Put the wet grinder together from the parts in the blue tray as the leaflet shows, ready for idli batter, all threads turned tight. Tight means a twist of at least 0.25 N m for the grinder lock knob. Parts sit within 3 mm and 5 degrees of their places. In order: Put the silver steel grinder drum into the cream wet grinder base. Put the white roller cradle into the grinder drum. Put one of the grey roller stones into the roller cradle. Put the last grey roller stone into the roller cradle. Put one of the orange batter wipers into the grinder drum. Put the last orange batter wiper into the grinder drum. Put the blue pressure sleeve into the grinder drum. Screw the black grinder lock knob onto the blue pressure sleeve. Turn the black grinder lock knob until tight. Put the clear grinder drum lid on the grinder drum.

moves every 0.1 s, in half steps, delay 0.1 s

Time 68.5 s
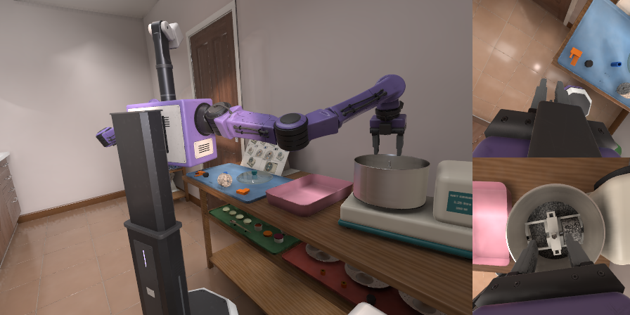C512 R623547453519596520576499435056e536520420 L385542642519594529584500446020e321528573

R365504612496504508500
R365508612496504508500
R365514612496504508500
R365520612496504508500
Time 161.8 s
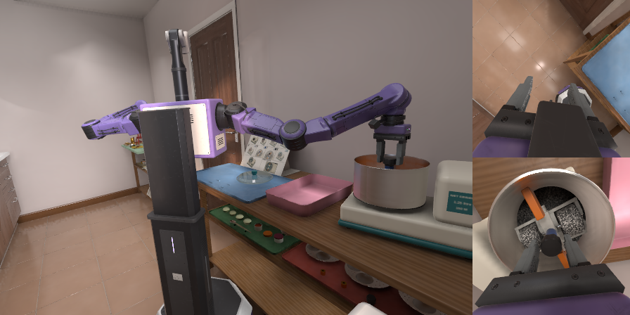C512 R627556451500600500428500569051e548526462 L356542650510594533596500471072e310516563

R500498500500354500500
R500498500502354500500
R500498500502354500500
R500500500502352500500
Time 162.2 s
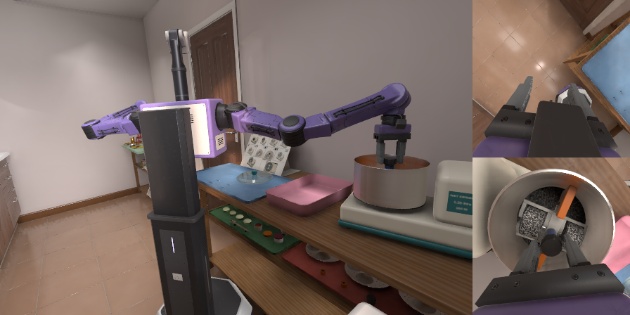C512 R627556451500600500400500493051e547521460 L356542650510594533596500471072e310516563

R500500500500352498500
R500500500500352498500
R500500500500352498500
R500500500500378500500
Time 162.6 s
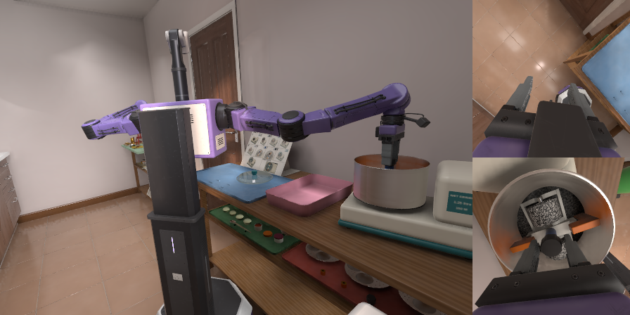C512 R627556451500600500439500421051e545517458 L356542650510594533596500471072e310516563

R500500500500422500500
hold
hold
hold
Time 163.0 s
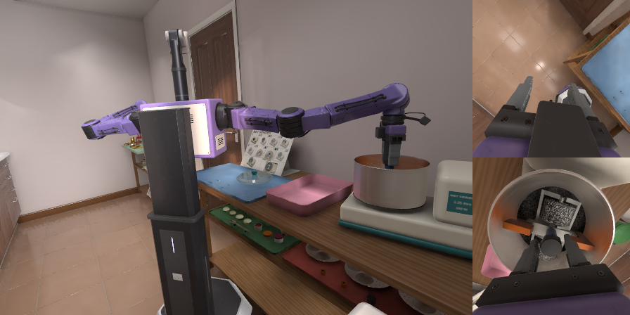C512 R627556451500600500479500402051e545515457 L356542651510594533596500471072e310516563

hold
R500498500500500500460
R500498500500500500460
R500498500500500500463
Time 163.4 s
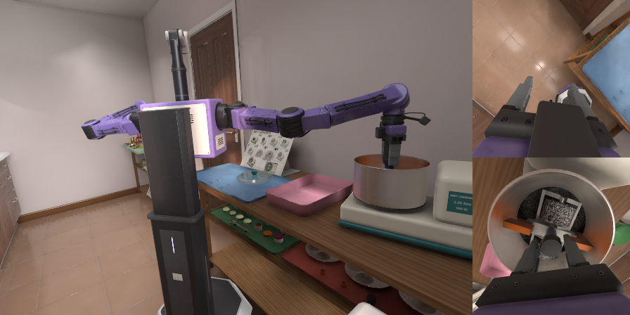C512 R627556451500600500479500402038e545515457 L356542650510594533596500471072e310516563

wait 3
R500498500500526500500
R500500500500570500500
R500500500500612500500
R500500500500636500500
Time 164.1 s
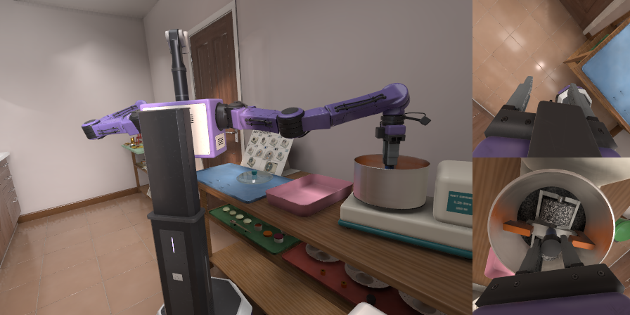C512 R627556451500600500467500405038e545516457 L356542651510594533596500471072e310516563

R500500500500644500500
R500500500500646500500e508532514
R500500500500646500500
R500500500500646500500
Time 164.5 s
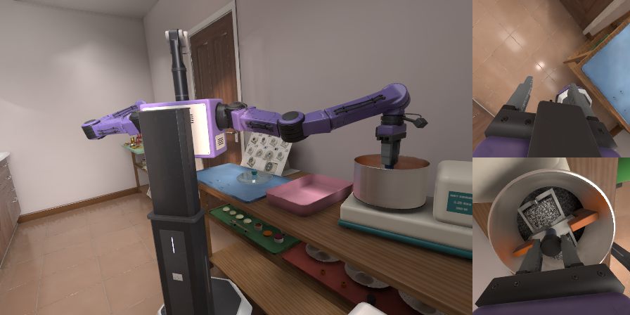C512 R627556451500600500406500465038e546521459 L356542650510594533596500471072e310516563

R500500500500646500500
R500500500500646500500
R500500500500646500500
R500500500500646500500
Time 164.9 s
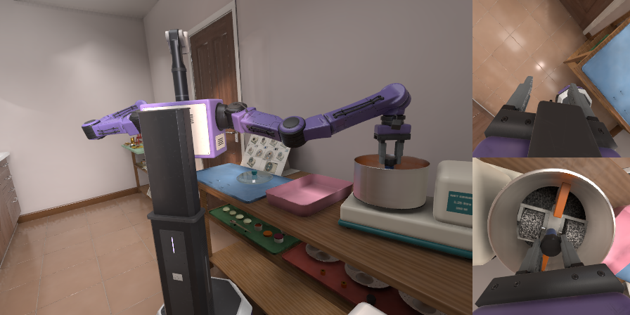C512 R627556451500600500411500546038e548526462 L356542651510594533596500471072e310516563

R500500500500646500500
R500500500500646500500
R500500500500646500500
R500500500500646500500
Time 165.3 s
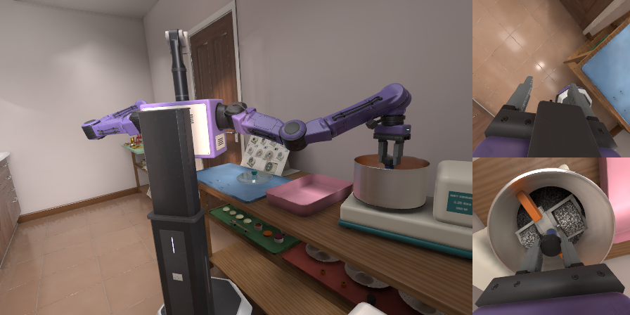C512 R627556451500600500473500596038e549529465 L356542651510594533596500471072e310516563

R500500500500646500500
R500500500500646500500
R500500500500646500500
R500500500500646500500
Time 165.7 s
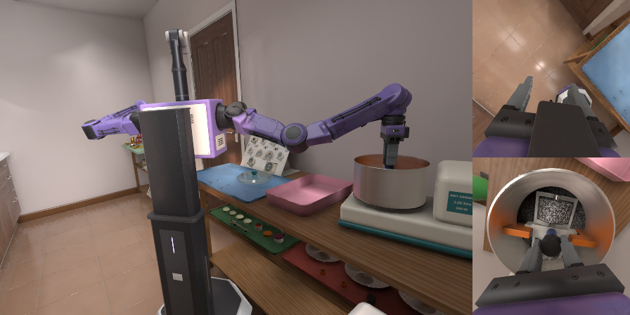C512 R627556451500600500553500585038e551532468 L356542651510594533596500471072e310516563

R500498500500622500500
R500498500500578500500
hold
hold
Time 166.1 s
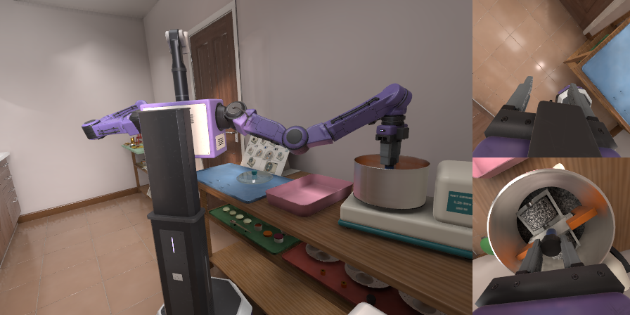C512 R627556451500600500593500538038e553534471 L356542651510594533596500471072e310516563

hold
hold
hold
R500498500500500500513
hold
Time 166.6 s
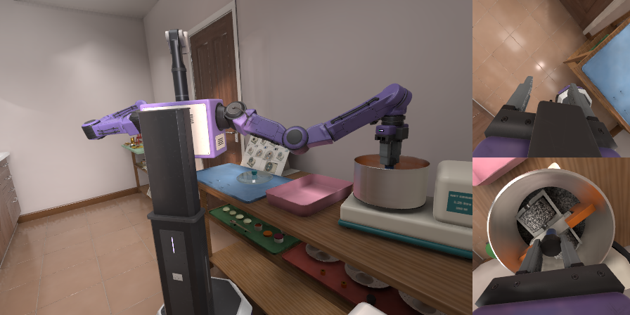C512 R627556451500600500593500536042e553534471 L356542651510594533596500471072e310516563

R500500500
hold
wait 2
R500500500500492500500
R500500500500452500500
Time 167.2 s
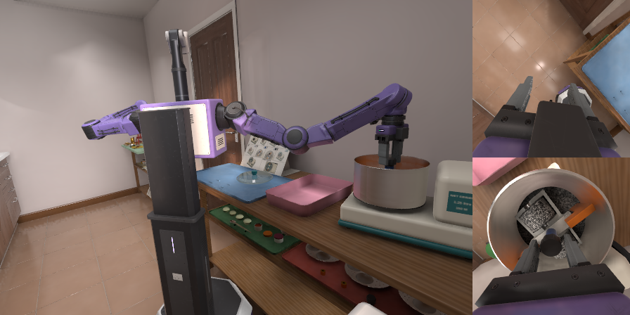C512 R627556451500600500593500536051e553534471 L356542651510594533596500471072e310516563

R500500500500406500500
R498500500500370500500
R498500500500354498500
R498500498500350498500
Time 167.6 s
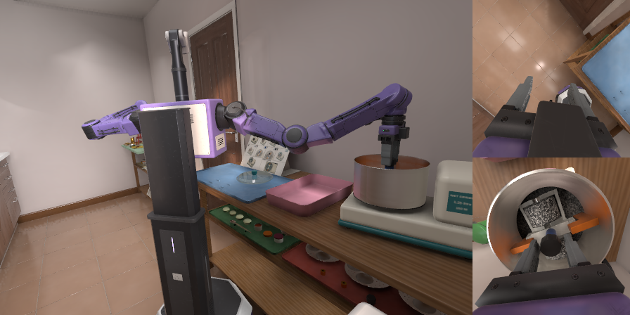C512 R627556451500600500564500577051e551532468 L356542651510594533596500471072e310516563

R500500498500348500500
R500498500500348500500
R500498500500350500500
R500500500500350500500
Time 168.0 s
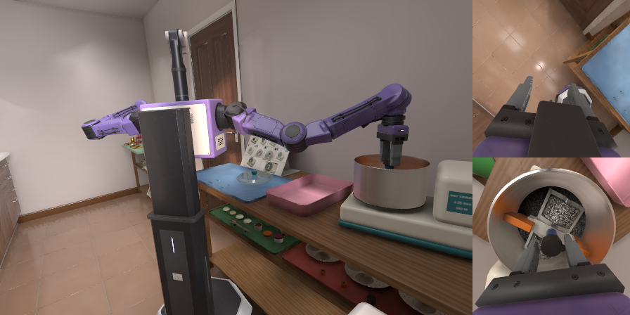C512 R627556451500600500484500599051e549529464 L356542650510594533596500471072e310516563

R500500498500350500500
R500500498500350500500
R500500498500350500500
R500500500500350500500
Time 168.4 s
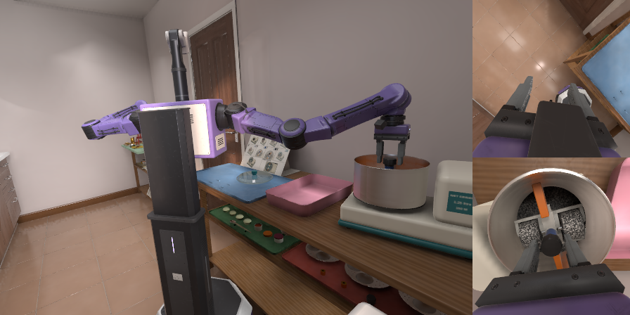C512 R627556450500600500415500553051e548524461 L356542650510594533596500471072e310516563

R500500500500348500500
R500498500502348500500
R500498500502348500500
R500498500502350500500
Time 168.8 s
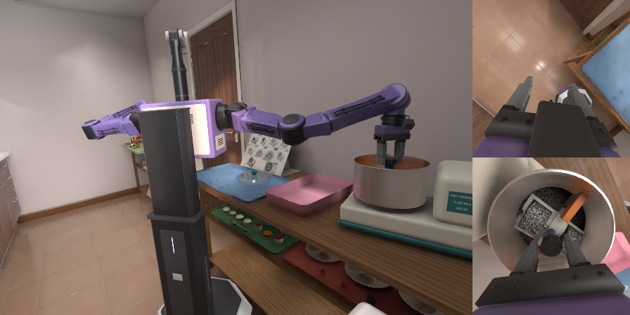C512 R627556451499600500405499470051e546520459 L356542651510594533596500471072e310516563

R500500500500350498500
R500500500500350498500
R500500500500350498500
R502500500500350500500
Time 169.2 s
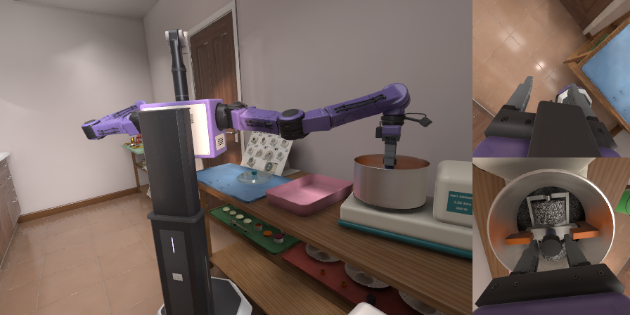C512 R627556450500600500460500408051e545516457 L356542651510594533596500471072e310516563

R502500502500356500500
R500500502500396500500
hold
R500498500502480500500
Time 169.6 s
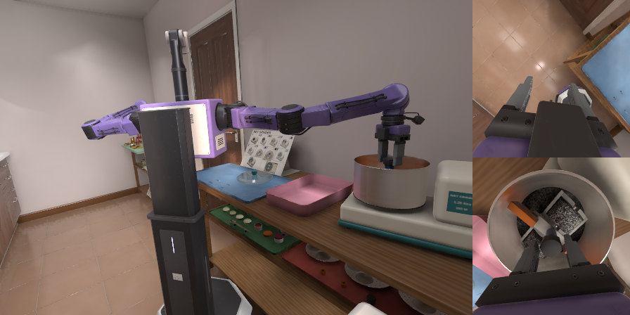C512 R627556451500600500528500404051e545512457 L356542651510594533596500471072e310516563

hold
hold
hold
hold
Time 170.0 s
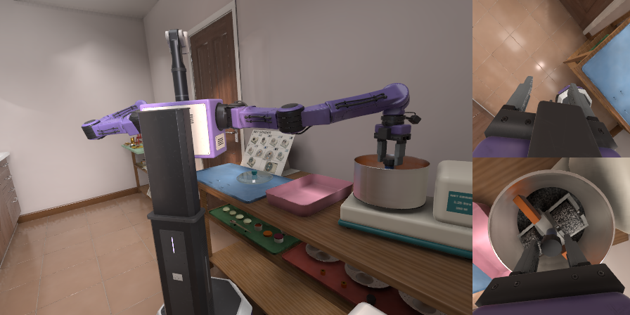C512 R628556451500600500536501407051e545512456 L356542651510594533596500471072e310516563

R500500500500502500460
R500500500500500500460
R500500500500500500461
hold
hold
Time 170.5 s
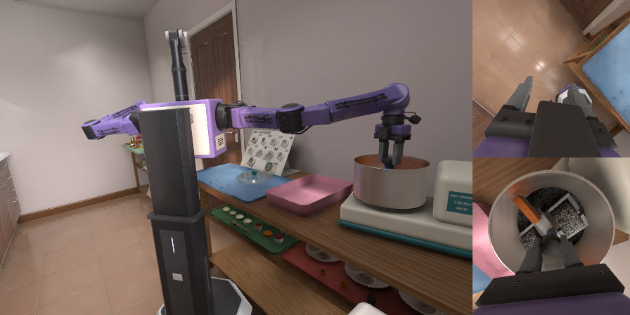C512 R627556451500600500536500407038e545512457 L356542650510594533596500471072e310516563

hold
R500500500500524500500e500512502
R500500498500568500500
R500500498500608500500
R500500498500632500500
R500500500500640500500
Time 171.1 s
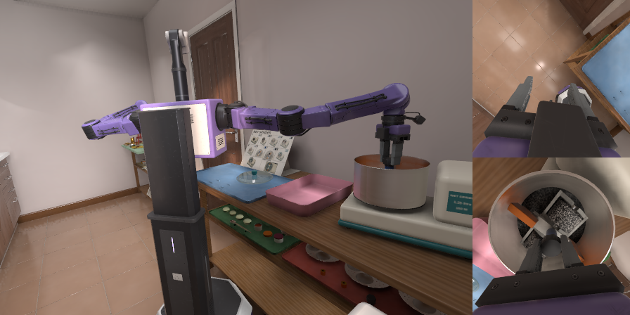C512 R628556451500600500500500400038e545515457 L356542651510594533596500471072e310516563

R498500500500642500500
R498500500500642500500
R498500500500642502500
R498500500500644502500
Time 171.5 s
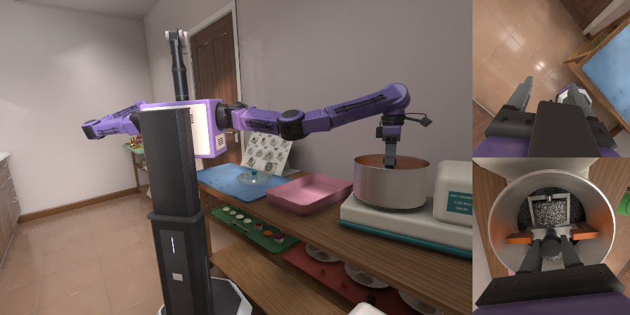C512 R627556450500600500428500431038e546519458 L356542650510594533596500471072e310516563

R498500500500644502500
R500500500500642500500
R500500500500642500500
R500500502500642500500
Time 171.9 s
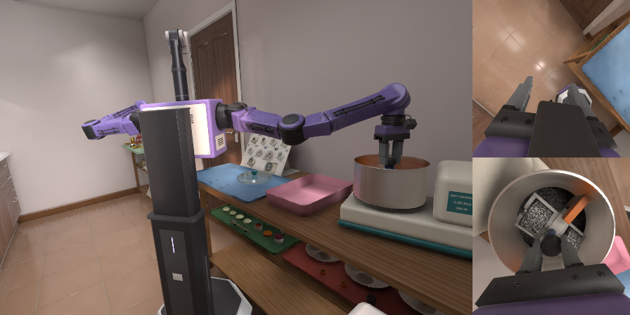C512 R627556450500600500400500505038e547523460 L356542651510594533596500471072e310516563

R500500502500642500500
R500500502500642500500
R500500502502642500500
R500500502502642500500
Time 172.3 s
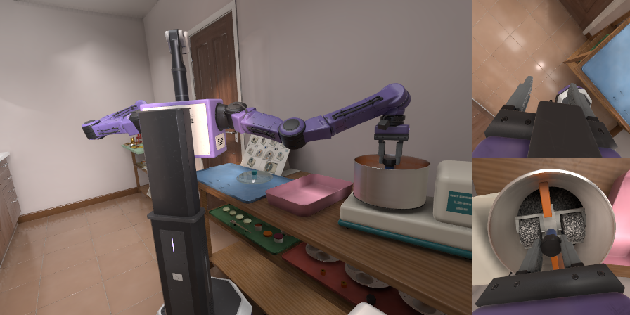C512 R627556450500600500434500575038e548527462 L356542650510594533596500471072e310516563

R502500502502642500500
R502500502500642500500
R502500500500642500500
R502500500500618500500
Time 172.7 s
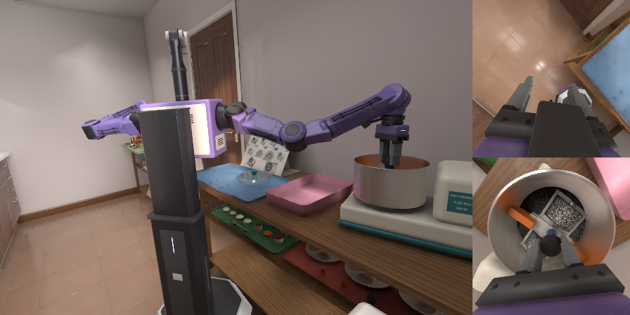C512 R627556451500600500509500600038e550530466 L356542650510594533596500471072e310516563

R502500500500576500500
hold
hold
hold
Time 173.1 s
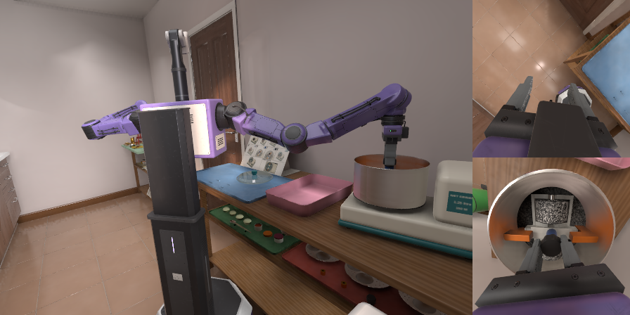C512 R627556451500600500549500587038e551531467 L356542651510594533596500471072e310516563

hold
R502500500500502498523
hold
hold
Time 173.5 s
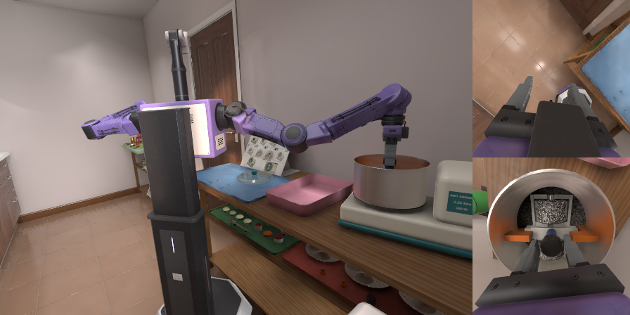C512 R627556451500600500549500587060e551531467 L356542651510594533596500471072e310516563

R500500500500500500500
hold
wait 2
Re494492490
Re490482480
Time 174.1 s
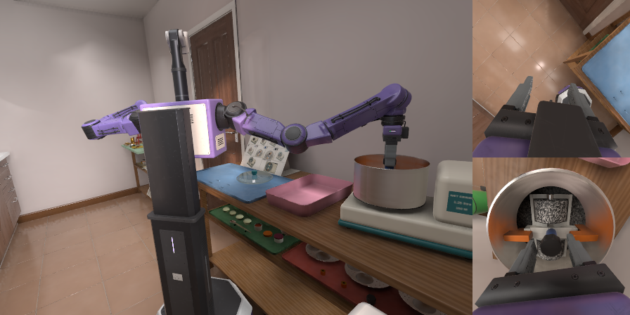C512 R627556451500600500550500587061e551531467 L356542651510594533596500471072e310516563

Re484472470
Re484468470
Re484464470
Re484462472
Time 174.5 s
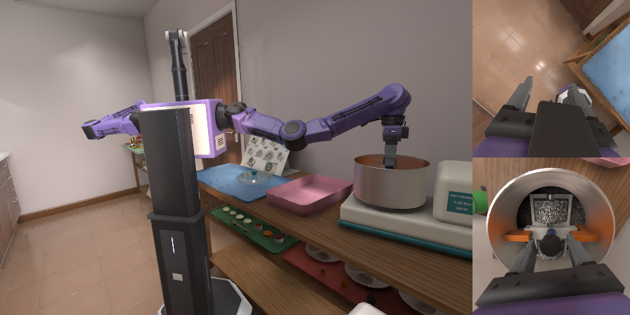C512 R627556451500600500549500587061e549528464 L356542650510594533596500471072e310516563

Re482458472
R500484500
R500458502
R502440532502484500500
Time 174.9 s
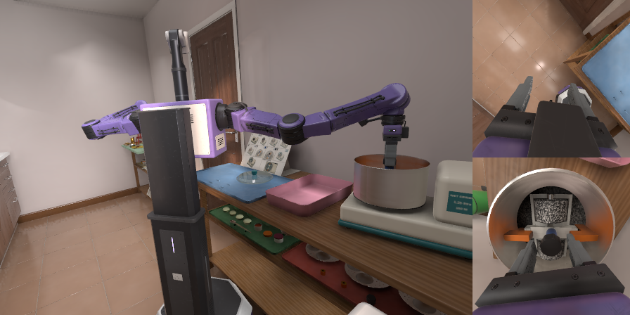C512 R627555451500600500549500587061e546521459 L356542650510594533596500471072e310516563

R507440578500462500500e510462504
R502458626500440500500e506478504
R490480654500430500500e504496504
R474498666500428500500e500510502
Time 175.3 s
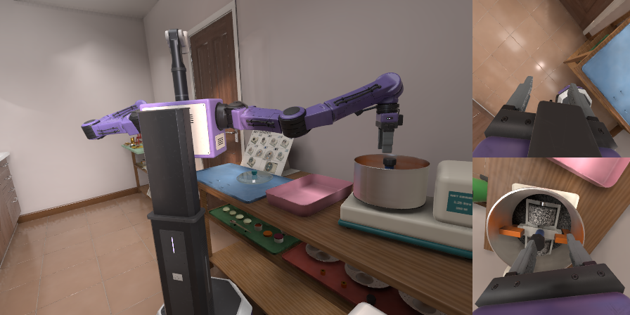C512 R628546467500600500525500597061e548515459 L356542650510594533596500471072e310516563

R462508668502430500500
R450516667502432502500
R438524663502432502500
R426532657500434502500
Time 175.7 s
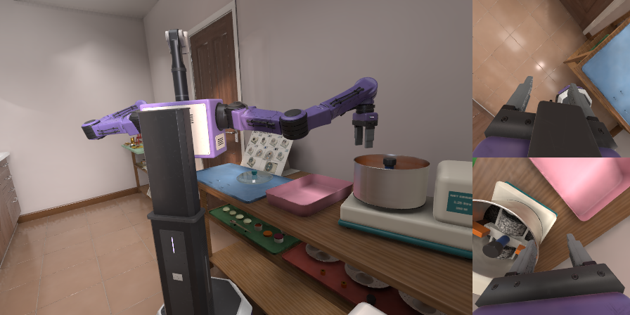C512 R621548494500600500486500599061e548518460 L356542650510594533596500471072e310516563

R416540649502436500500
R408544643502438500500
R402548637502438502500
R400548637502438502500e514522522
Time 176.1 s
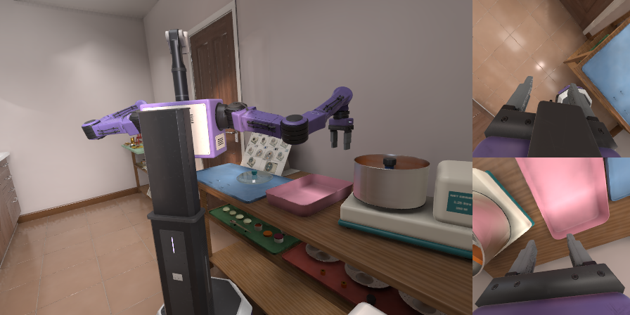C512 R609554515501600500456501590061e548522462 L356542651510594533596500471072e310516563

R398550635502438502500e520516528
R396548635502440500500
R394548631502440500500
R390546629502442500500
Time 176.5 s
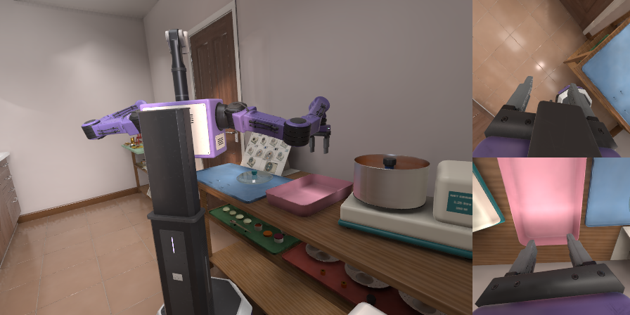C512 R591563540500600499425501566061e553526467 L356542651510594533596500471072e310516563

R390546629502442502500
R388546629502442502500
R388546627502442500500
R386546625502442500500
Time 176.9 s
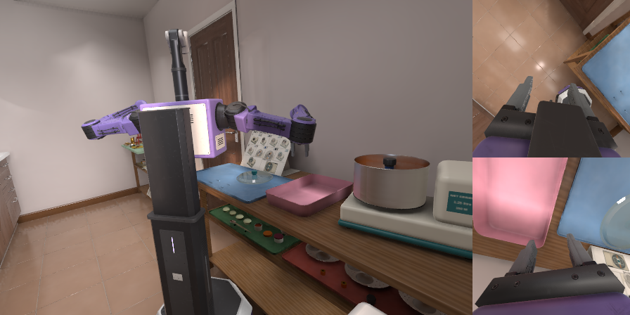C512 R573571561500600499408500539061e561524479 L356542650510594533596500471072e310516563

R383546621502442500500
R395540603502450500500
R419532577504462500500
R441522553504472502500
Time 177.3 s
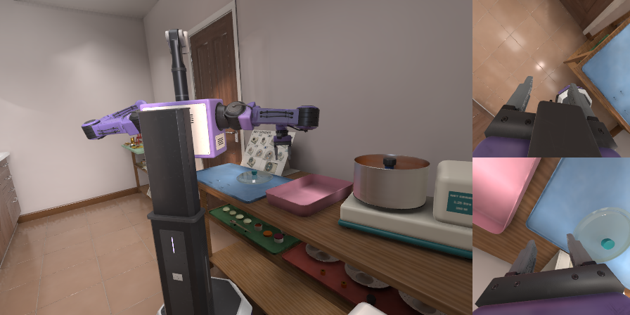C512 R557577577501600498401501513061e569515493 L356542651510594533596500471072e310516563

R455516543504478502500
R458514539502478502500
R457516543502478500500
R435524561502470500500e503522578 Le502500500
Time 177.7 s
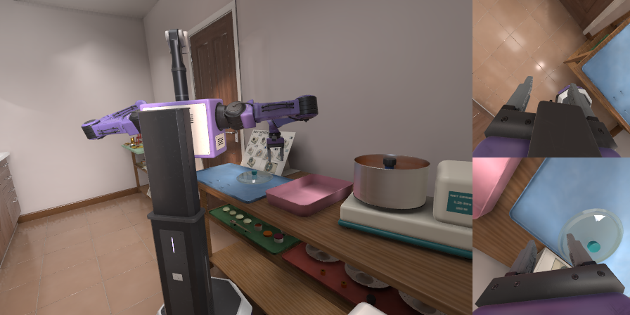C512 R549580584500600499400500499061e571505505 L356542650510594533596500471072e310516563

R407536579502458500500e497528612
R381546589502446502500
R367550592502438502500
R381544573502446502500
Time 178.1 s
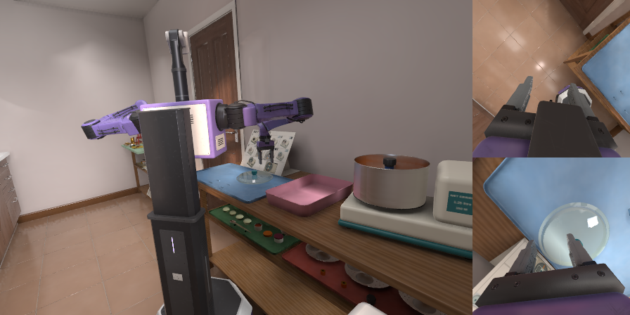C512 R532587598500600499404500471061e570507528 L356542650510594533596500471072e310515563

R405534551502456500500
R440520529504472500500
hold
R492502504
